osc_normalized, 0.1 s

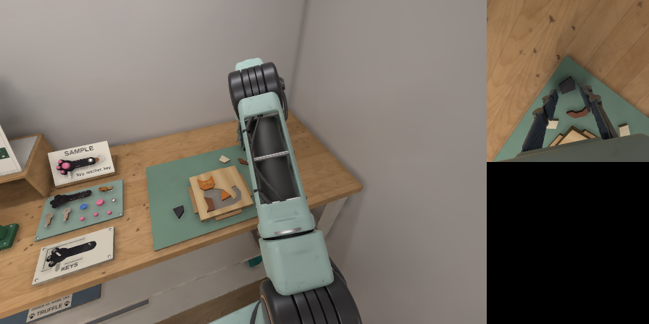R 658 -179 49, 0 1 -100, -63 -77 -1, 51. Base. Camera -4 105 654, 66 -26 -71, -37 -93 0

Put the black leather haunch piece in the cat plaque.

[-0.002, 0.001, -0.022, 0.000, 0.000, 0.000, 0.26, 0.000, 0.000, 0.000]
